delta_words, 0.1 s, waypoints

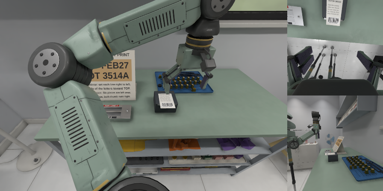R 144 250 320, 0 100 0, 99 0 11, 120. Base. Head -6 41. Camera 1327, 0 66 75, 100 0 0

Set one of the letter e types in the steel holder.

R right 1 tipaway 0 open 1 B515460500
